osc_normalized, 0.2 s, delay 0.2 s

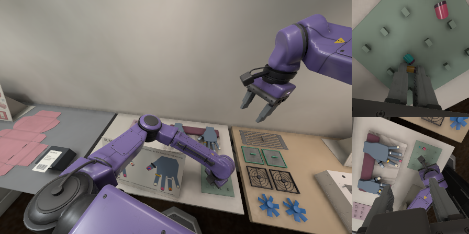R 498 -96 423, 0 0 -100, -71 -71 0, 60. L 363 -69 18, 0 0 -100, -56 -83 0, 14. Base. Camera 123 32 705, 63 27 -73, 40 -92 0

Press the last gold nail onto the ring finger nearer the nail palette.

[0.000, 0.000, 0.000, 0.000, 0.000, 0.000, -0.28, 0.017, 0.007, 0.120, 0.013, -0.008, -0.069, 0.79, 0.000, 0.000, 0.000]
